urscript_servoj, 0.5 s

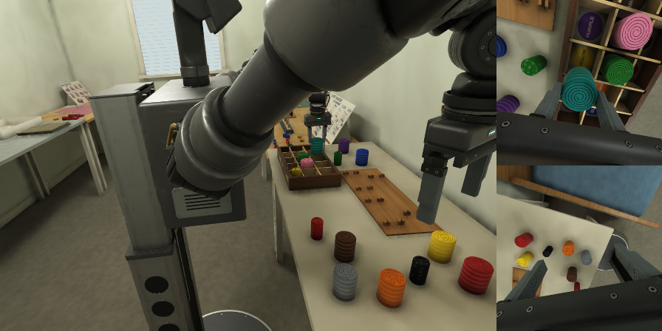R joints 150 46 -129 119 -79 37 -143, 419 -360 343, 0 0 -100, -90 -43 0, 110. L joints 115 56 -130 87 -71 15 26, 514 512 134, 0 -1 -100, -100 6 0, 53. Torso joints 714. Base. Camera 110 -680 571, 6 91 -41, 99 -10 -7
servoj([2.6120, 0.8060, -2.2599, 2.0814, -1.3817, 0.6432, -2.4961]) # right
rq_move(0) # right
servoj([2.0142, 0.9750, -2.2774, 1.5250, -1.2455, 0.2645, 0.4459]) # left
rq_move(133) # left
set_torso([0.714])
set_base([0.000, 0.000, 0.0000])

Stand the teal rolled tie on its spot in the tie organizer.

servoj([2.6116, 0.8051, -2.2597, 2.0817, -1.3815, 0.6432, -2.4953]) # right
servoj([2.0124, 0.9930, -2.3008, 1.4195, -1.2533, 0.2862, 0.3262]) # left
rq_move(142) # left
set_base([0.000, 0.000, 0.0001])
